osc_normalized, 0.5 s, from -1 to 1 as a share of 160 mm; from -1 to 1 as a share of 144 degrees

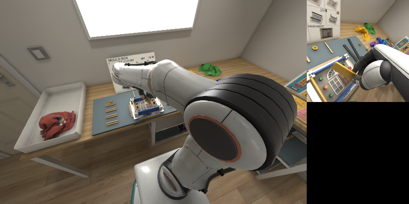R 511 -3 162, 2 -2 -100, 40 -91 3, 0, tips 21 56 176, 34 77 178, 9 78 178, -14 60 80, -31 59 72. Base. Camera 15 130 669, 64 -23 -73, -34 -94 0

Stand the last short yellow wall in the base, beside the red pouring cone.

[0.046, -0.505, -0.211, -0.003, -0.003, -0.154, 1.00, 0.000, 0.000, 0.000, 0.000, 0.000, 0.000, 0.000, 0.000, 0.000, 0.000, 0.000, 0.000, 0.000, 0.000, 0.000, 0.000, 0.000, 0.000]
